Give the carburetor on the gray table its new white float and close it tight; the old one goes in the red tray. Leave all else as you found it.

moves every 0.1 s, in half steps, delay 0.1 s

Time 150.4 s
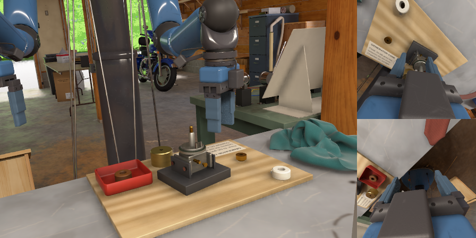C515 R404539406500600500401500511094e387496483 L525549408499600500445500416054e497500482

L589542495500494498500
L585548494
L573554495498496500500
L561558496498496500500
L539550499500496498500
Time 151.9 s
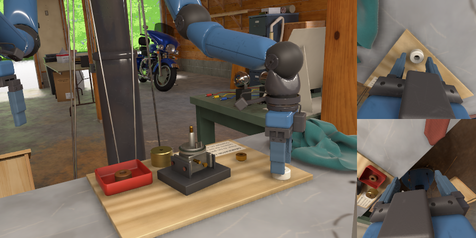C515 R404539406500600500401500511094e387496483 L555574407500600500451500413054e514491470

L500512500
hold
hold
L500500500500500500479
hold
hold
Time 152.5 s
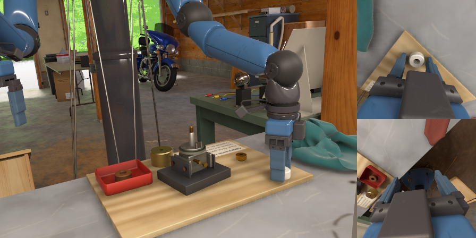C515 R404539406500600500401500511094e387496483 L555577406500600500451500413054e514489469

hold
hold
hold
hold
hold
L498498500500500500495
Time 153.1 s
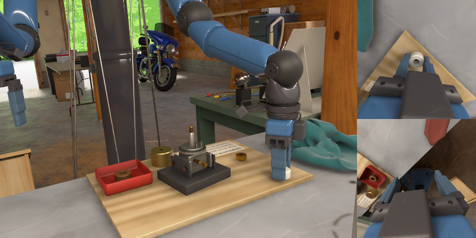C515 R404539406500600500401500511094e387496483 L555577406500600500451500413038e514489469

hold
hold
hold
L496482501500506500500
L488464501500516500500
L476460502500538500500
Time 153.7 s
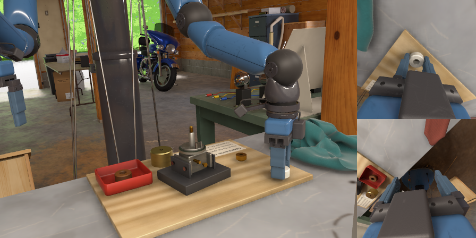C515 R404539406500600500401500511094e387496483 L555576406500600500449500414038e514490470

L468462503500560500500
L466464504500570500500
L468468503500574500500
L468472503500574500500
L468474503500572500500
